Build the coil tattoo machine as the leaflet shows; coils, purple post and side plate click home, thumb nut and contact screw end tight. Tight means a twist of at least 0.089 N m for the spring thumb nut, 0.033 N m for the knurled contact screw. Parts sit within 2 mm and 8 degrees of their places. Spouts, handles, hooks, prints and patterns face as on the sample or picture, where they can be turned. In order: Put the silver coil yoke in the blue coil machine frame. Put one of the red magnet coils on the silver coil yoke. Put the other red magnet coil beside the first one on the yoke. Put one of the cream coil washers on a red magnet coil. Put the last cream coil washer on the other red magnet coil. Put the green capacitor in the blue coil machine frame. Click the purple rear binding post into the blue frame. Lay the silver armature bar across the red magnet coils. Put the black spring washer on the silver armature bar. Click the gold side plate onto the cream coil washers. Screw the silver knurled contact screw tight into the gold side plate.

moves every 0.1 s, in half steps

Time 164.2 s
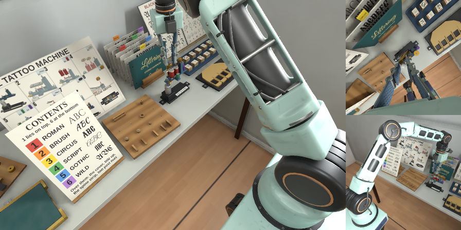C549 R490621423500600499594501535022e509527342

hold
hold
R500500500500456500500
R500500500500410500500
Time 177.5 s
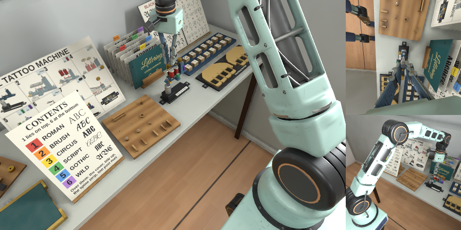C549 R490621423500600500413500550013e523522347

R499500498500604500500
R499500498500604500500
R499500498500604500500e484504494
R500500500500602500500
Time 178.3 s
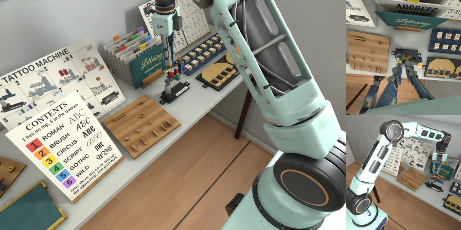C549 R490621423500600499549501587013e514525344

R500500500502604499500
R500500500500598500500
R500500500500562500500
hold
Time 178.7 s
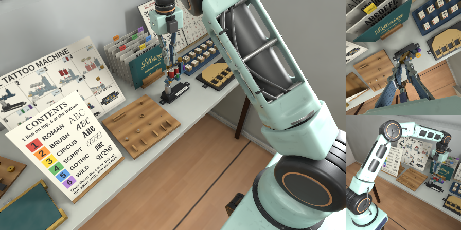C549 R490621423500600499588500548013e510526342

hold
hold
R500500500500516500500
R500500500500528500500
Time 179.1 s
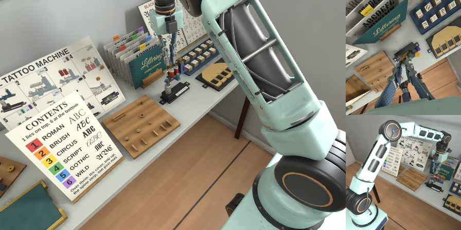C549 R490621423500600499590500544013e510526342

R500500500500520500500
hold
hold
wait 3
R501500497
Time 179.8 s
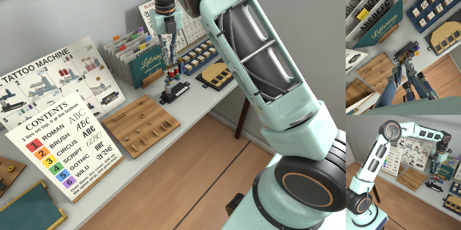C549 R490621423500600499593500536013e509527342

hold
hold
R501500497500502500510
R501500497500502500509
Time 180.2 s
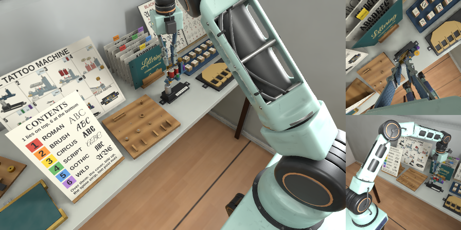C549 R490621423500600499593500536021e509526342

R500500500
hold
hold
hold
R500486500500484500527
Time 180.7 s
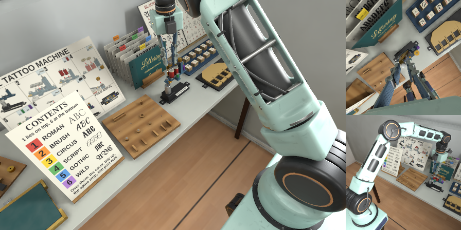C549 R490621423500600499593500537023e509526341

R500470500500468500500
R505448492500464500500
R509430485499464498500
R515420471500464500500
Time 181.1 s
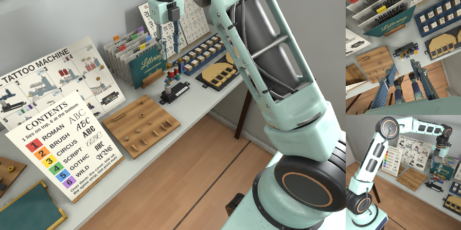C549 R491611422501600499582500558049e513522339

R521422462500464500500
R521438460499464498500
R517460467499466498500
R510482482497478499500
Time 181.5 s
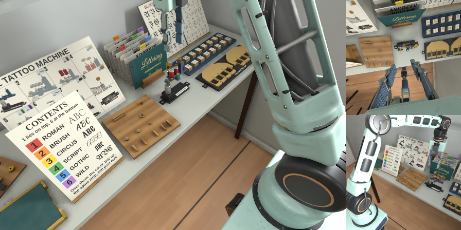C549 R495597413501600500561500579050e519513331

R504494495
hold
hold
hold
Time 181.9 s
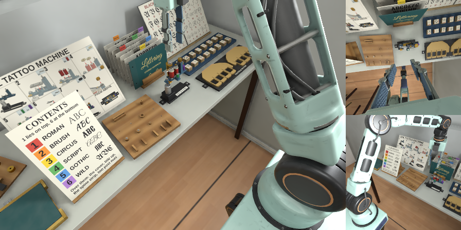C549 R495596413501600499560500580050e520512331

R500500500
hold
hold
hold
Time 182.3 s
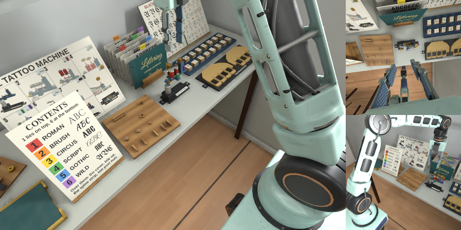C549 R495596413501600499560501580050e520512331

hold
hold
hold
hold
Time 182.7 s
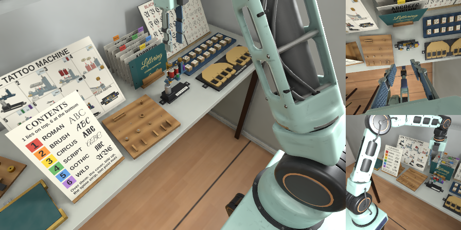C549 R495596413501600499560501580050e520512331

done
